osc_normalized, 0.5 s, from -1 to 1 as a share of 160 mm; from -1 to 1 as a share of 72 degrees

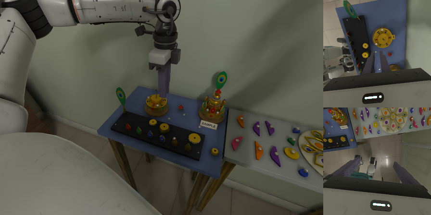R 404 -175 362, 0 0 -100, 0 -100 0, 128. L 478 311 117, 0 0 -100, 96 28 0, 19. Base. Head 38 43. Camera 135 52 437, 58 46 -68, 62 -78 0

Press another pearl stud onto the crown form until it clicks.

[0.000, 0.000, 0.000, 0.000, 0.000, 0.000, -1.00, -0.013, -0.153, -0.516, 0.000, 0.000, 0.000, 0.70, 0.000, 0.000, 0.000, 0.000, 0.000]
